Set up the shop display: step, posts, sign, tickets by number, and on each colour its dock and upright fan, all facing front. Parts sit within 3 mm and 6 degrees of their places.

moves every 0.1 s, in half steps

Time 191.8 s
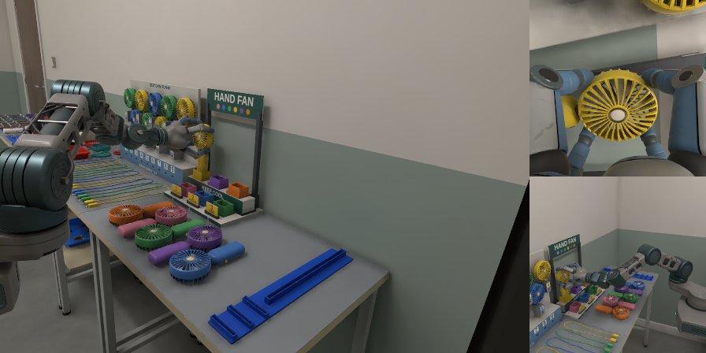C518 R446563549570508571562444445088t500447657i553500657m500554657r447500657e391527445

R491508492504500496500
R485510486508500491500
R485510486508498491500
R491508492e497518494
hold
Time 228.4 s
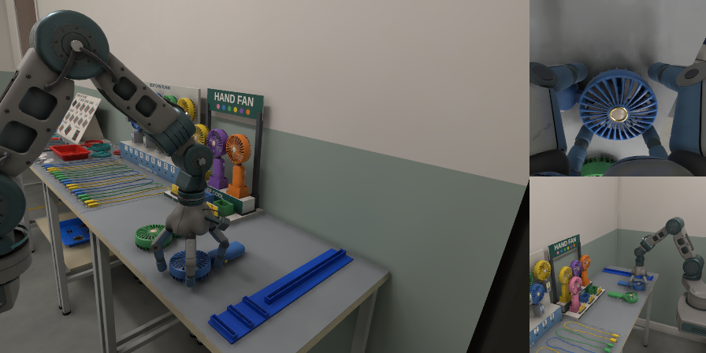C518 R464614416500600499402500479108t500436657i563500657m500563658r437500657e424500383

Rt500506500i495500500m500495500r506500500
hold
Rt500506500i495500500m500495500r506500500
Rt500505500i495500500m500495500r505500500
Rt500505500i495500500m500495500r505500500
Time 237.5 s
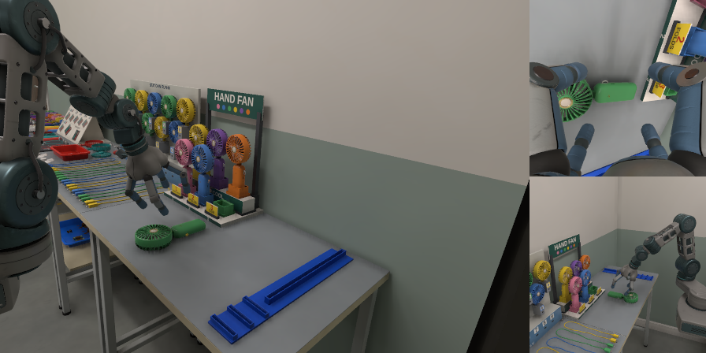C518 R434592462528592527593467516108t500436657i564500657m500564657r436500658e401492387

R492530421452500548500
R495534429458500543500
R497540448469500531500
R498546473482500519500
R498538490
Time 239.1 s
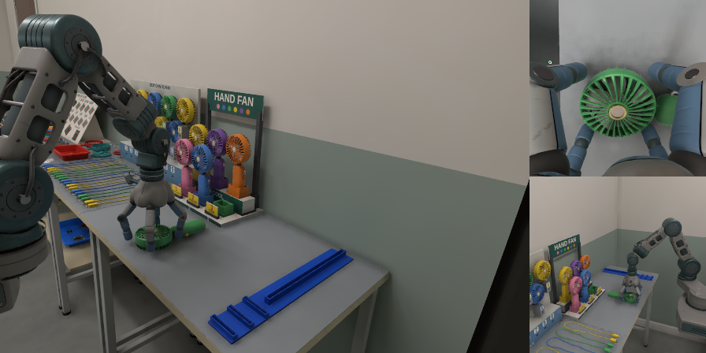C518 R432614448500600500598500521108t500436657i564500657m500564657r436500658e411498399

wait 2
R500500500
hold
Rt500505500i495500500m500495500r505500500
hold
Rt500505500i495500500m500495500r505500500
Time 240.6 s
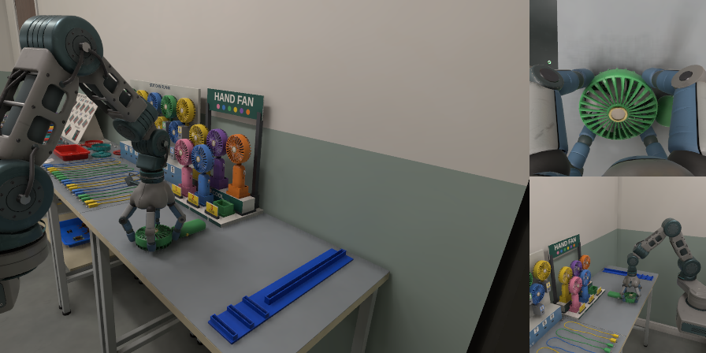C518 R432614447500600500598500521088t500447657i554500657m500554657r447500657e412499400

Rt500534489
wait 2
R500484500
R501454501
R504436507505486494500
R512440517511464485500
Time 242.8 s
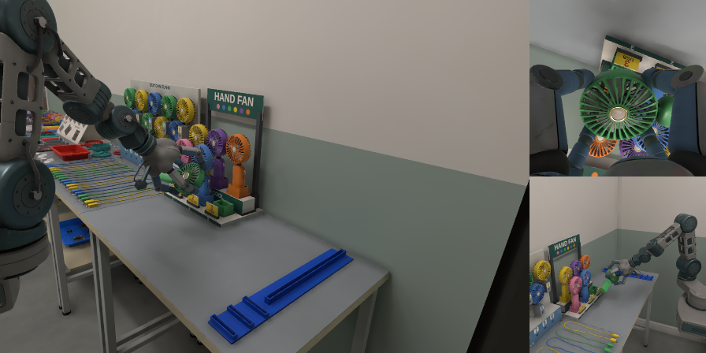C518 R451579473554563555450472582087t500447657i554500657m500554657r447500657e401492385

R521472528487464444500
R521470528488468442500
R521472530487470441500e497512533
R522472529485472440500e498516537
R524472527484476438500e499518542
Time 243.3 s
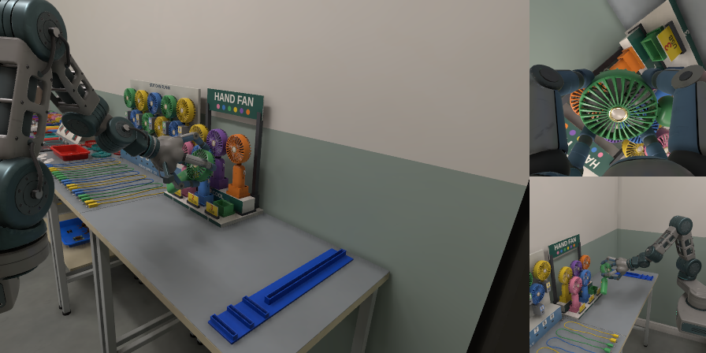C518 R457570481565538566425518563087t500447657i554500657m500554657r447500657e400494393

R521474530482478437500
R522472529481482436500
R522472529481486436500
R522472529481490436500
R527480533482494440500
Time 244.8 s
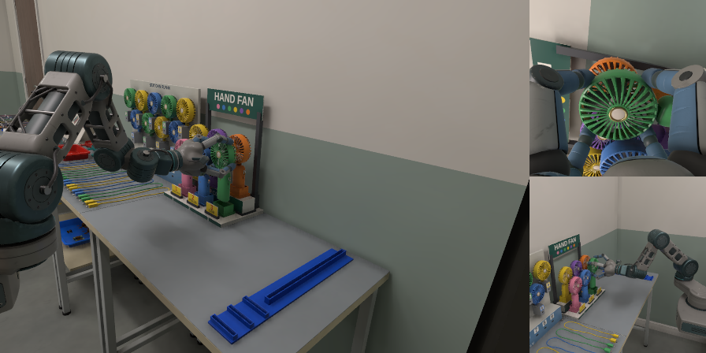C518 R471566498570500571460583539087t500447657i554500657m500554657r447500657e405512424

R506524505496500504500
R507526507495498506500
R507528510493498507500
R509532508492500506500
R504532504
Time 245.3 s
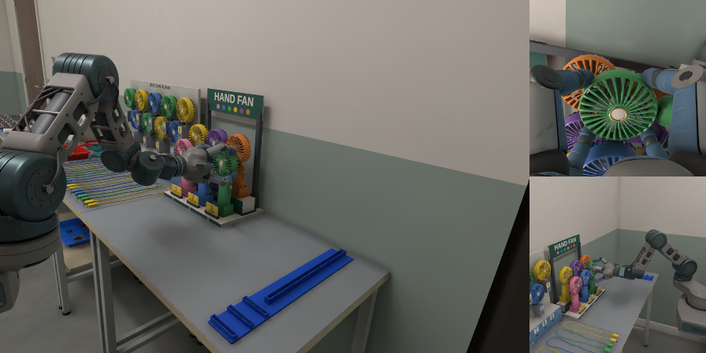C518 R473574500570508571456583534087t500447657i554500657m500554657r447500657e407513426

R496524496501500499500
R490512488508500494500
R485512484510500493500
R487510488507500493500
R493510493
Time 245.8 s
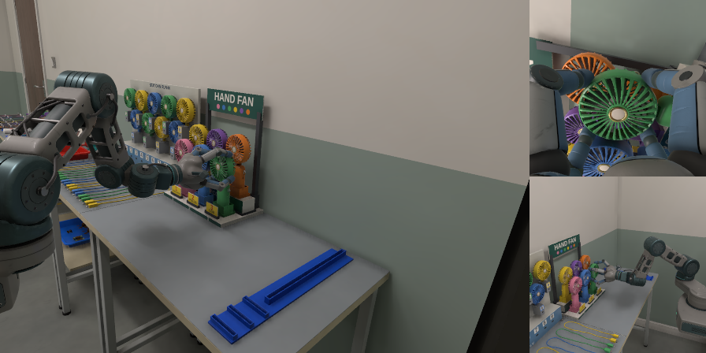C518 R470576497570499572461583539087t500447657i554500657m500554657r447500657e405522429

hold
hold
Rt500527493i458500486m500458486r542500486
Rt500511498i483500497m500483497r517500497
Rt500499500i501500500m500501500r499500500
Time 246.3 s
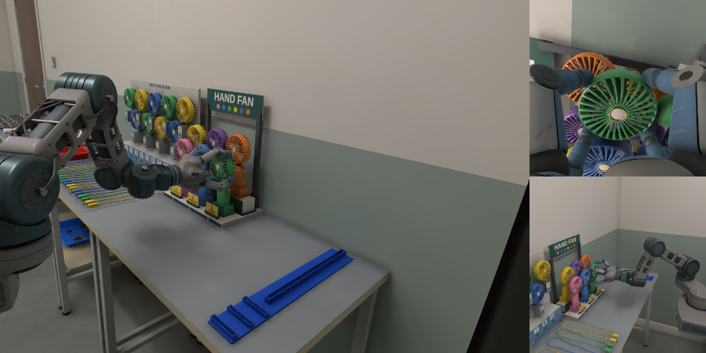C518 R470576497570499572461583539089t500446657i554500657m500554657r446500657e405522429

Rt500497500i503500500m500503500r497500500
Rt500496500i505500500m500505500r496500500
Rt500492500i509500500m500509500r491500500
Rt500493501i507500500r491500500
Rr495500500
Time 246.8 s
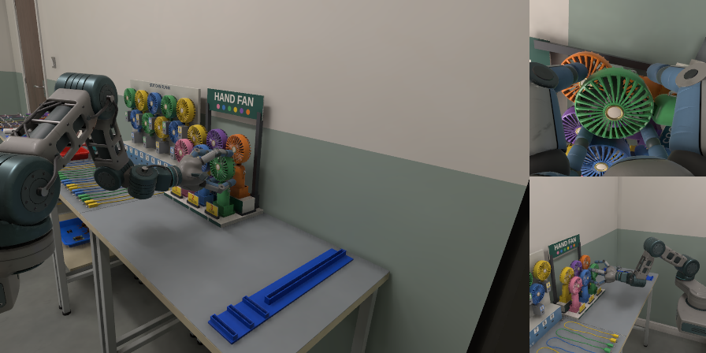C518 R470577497570500572460583538108t500436657i563500657m500563658r436500658e405523429

Rt500499501m500502500r499500500
Rt500501500
hold
Rt500501500
hold
R497500497
R479498478e482500472
R459496456e466502449
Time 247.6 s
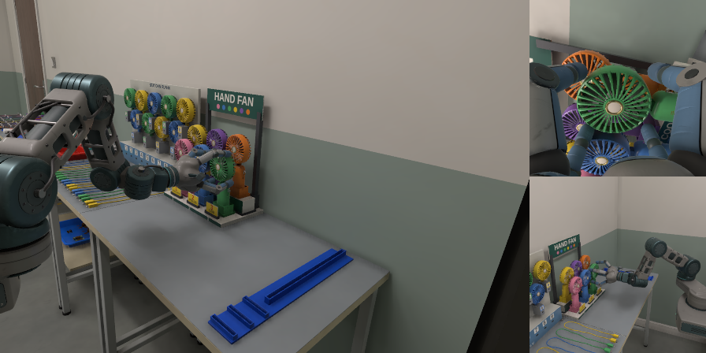C518 R467577494570500572460583538108t500436658i563500657m500564658r436500658e403522427

R453494448e461502445
R458496458e464500453
R475500477
hold
hold
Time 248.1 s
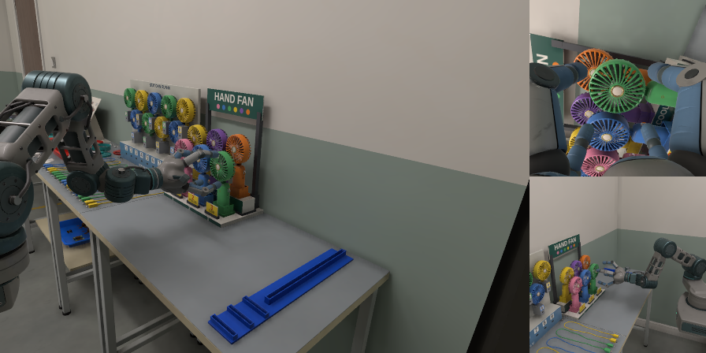C518 R460576487570500572460583538108t500436658i563500657m500564658r436500658e396522418

hold
R495472512499500504500t500504500i495500500m500495500r504500500
R491440522496500507500t500512500i488500500m500488500r512500500
R487410534493500510500i488500500m500488500
R483394544491502513500t500512500i488500500m500488500r512500500e505396436
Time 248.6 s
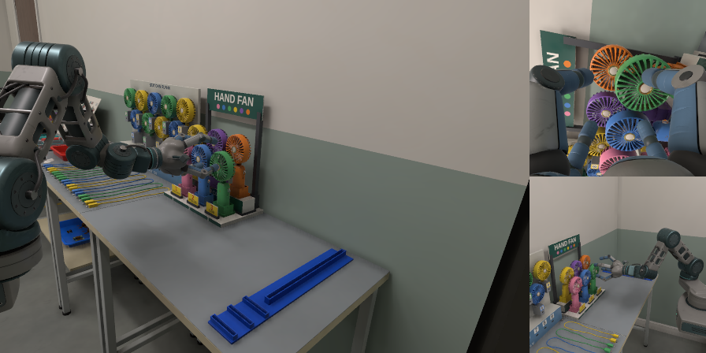C518 R458562492570506571456582536087t500447658i553500657m500553658r446500658e397509413

R475394565484502523500t500512500i488500500m500488500r512500500e507408425
R467402582480502533500t500512500i488500500m500488500r512500500
R460420602473502541500t500513500i488500500m500488500r513500500
R457442613468502546500t500513500i488500500m500487500r513500500
R455458619466504551500t500513500i488500500m500487500r513500500
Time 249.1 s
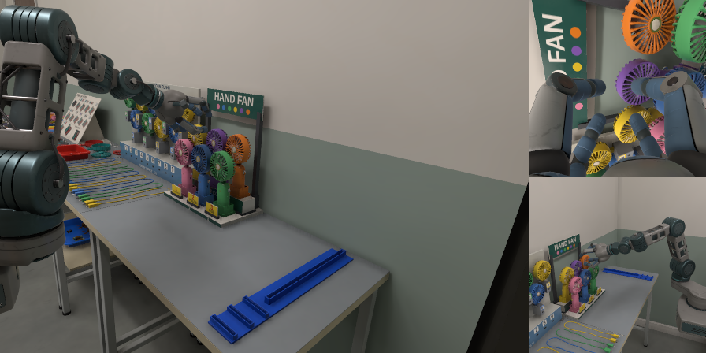C518 R449542517563545564430569520048t500468658i535500658m500535658r465500658e398495408

R457466616466506551500t500513500i488500500m500487500r513500500
R460480608472506542500t500513500i488500500m500487500r513500500
R465490596478504532500t500506500i487500500m500488500r513500500
R480504577485504522500t500505500i494500500m500494500r506500500
R498518555492504512500t500503499i494500499m500495499r505500499
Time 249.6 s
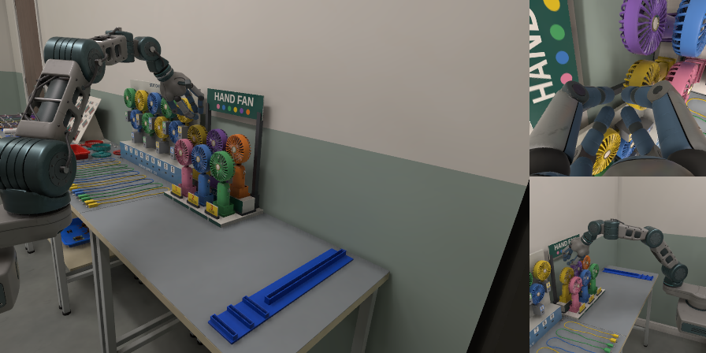C518 R440540542546574548413548511019t500481658i520500658m500519658r481500658e393504443

R508522532497502506500t500507497i493500496m500492496r508500496
R509510511t500501500i498500500m500498500r502500500
Ri500500501
hold
Rt500499500
R503500500
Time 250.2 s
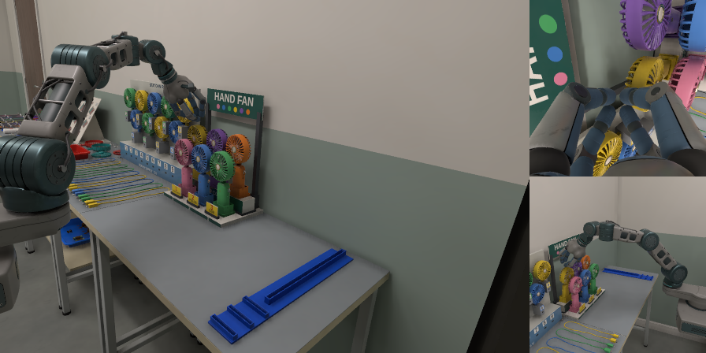C518 R441543545545575548412546511014t500483658i517500658m500517658r483500658e393507449

R503502500
R503512500
R504524498499500499500
R503526497
R501518501
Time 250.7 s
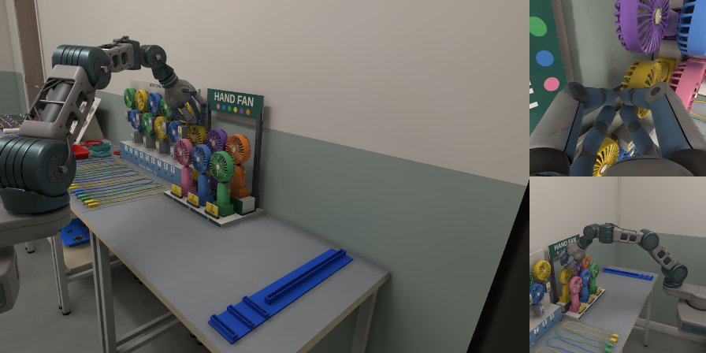C518 R442546544546575547412547511014t500483657i517500657m500516657r483500658e394508448

R506512505
R515510516
R525508529m500503501
R532508536i503500501
R531510531m500504501
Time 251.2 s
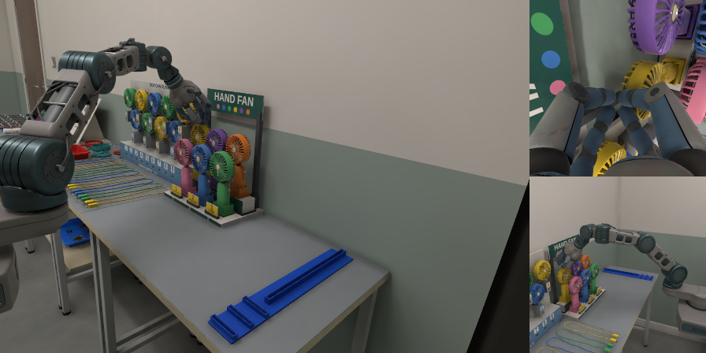C518 R446546549546575548412547511013t500483657i515500656m500515656r483500658e394512454

R522510520i504500502
R507510504i505500502m500505502
R494508492i506500503e504500490
R484508479m500506503
R479508475i507500503
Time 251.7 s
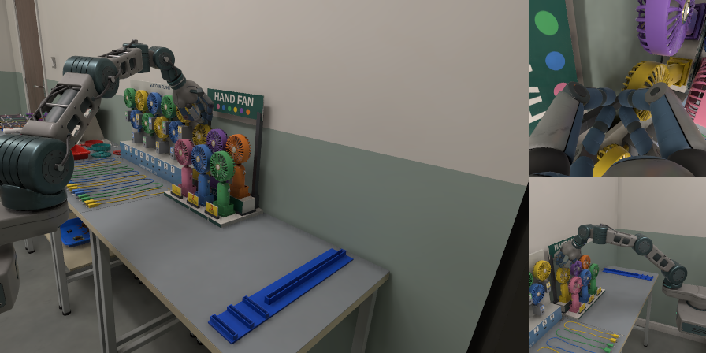C518 R447546550546575548412547511013t500483657i514500656m500515656r483500658e395513455

R482510481m500507503
R491508492i507500503m500507503
R499500499i507500503m500507503
R500492500
R500476500i506500503m500506503
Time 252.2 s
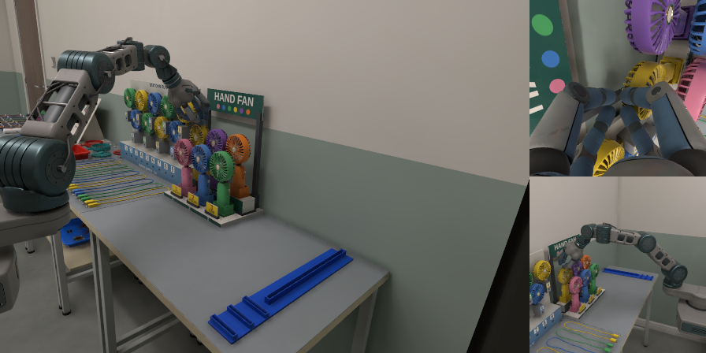C518 R444545547546575547412547511017t500483657i519500658m500519658r483500658e394511452

R499466499m500503502
R499474499i497500499m500497499
Ri495500498m500495498
hold
hold
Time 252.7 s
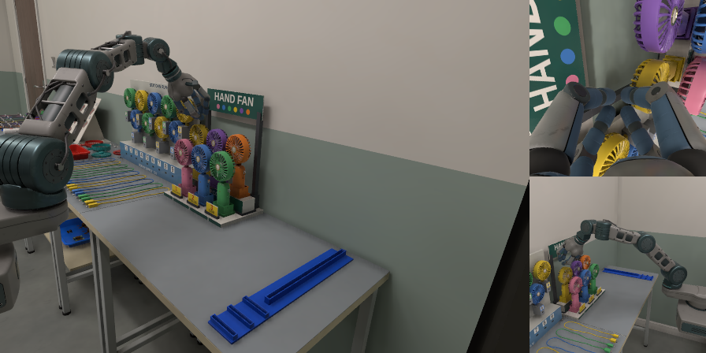C518 R444541547546575547412547511016t500483657i518500658m500518658r483500658e392510454

R481490479t500494500i505500499m500505499r494500499
R465480459t500482500i517500499m500517499r483500499
R457474432503502497500t500472500i528500500m500528500r472500500
R453482418504502496500t500473500i528500500m500528500r472500500
R453490410504500496500e502458387
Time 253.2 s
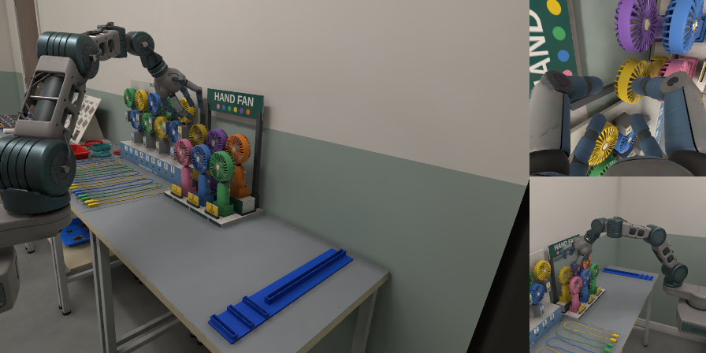C518 R435537535548573548413549512067t500456658i542500658m500542658r458500658e391501438

R454492405504500496500e503464388
R456494410504500496500e501468397
R459494418504500496500e500474412
R469496436503500497500
R479498455501500499500
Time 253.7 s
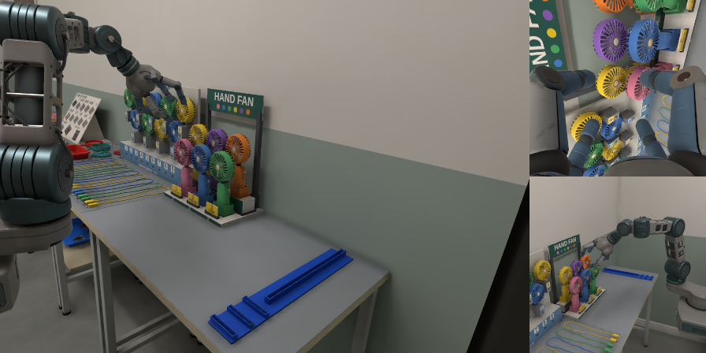C518 R425534512551568552416552515083t500449657i551500658m500551657r449500657e391493412

R489500479
hold
R500500500
hold
hold
hold
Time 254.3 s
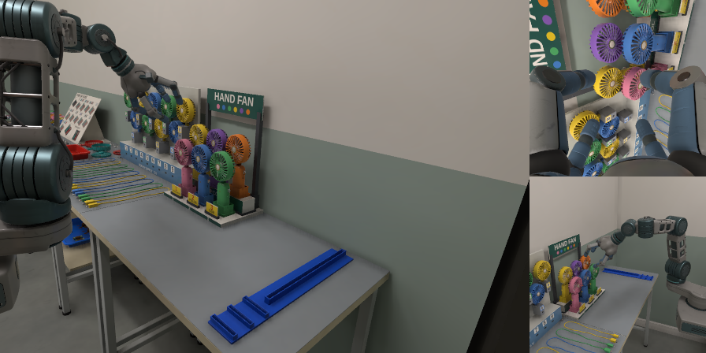C518 R423534509551568552416552515083t500449657i551500658m500551657r449500657e391492409

hold
R499498501
hold
hold
hold
hold
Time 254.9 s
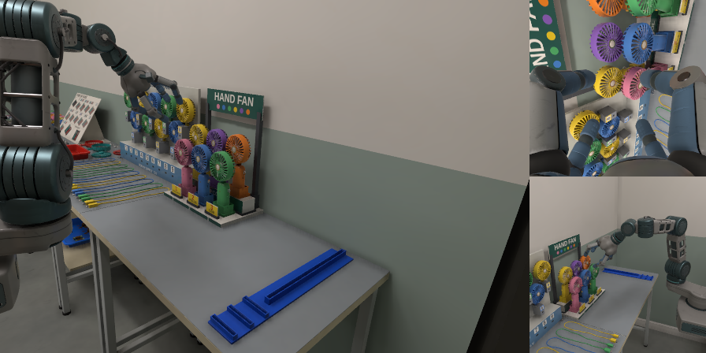C518 R423534510551568552416552515083t500449657i551500658m500551657r449500657e391492410

hold
hold
hold
hold
hold
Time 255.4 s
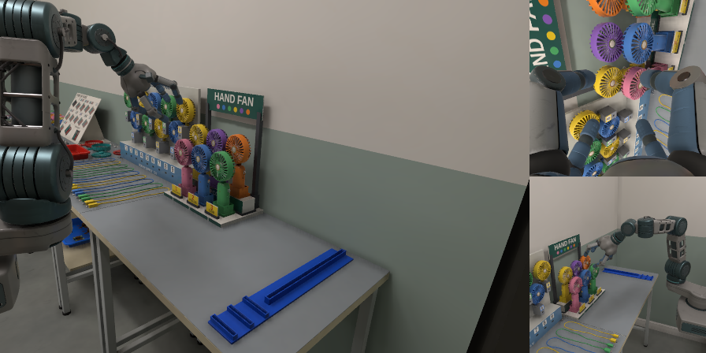C518 R423534510551568552416552515083t500449657i551500658m500551657r449500657e391492410

done
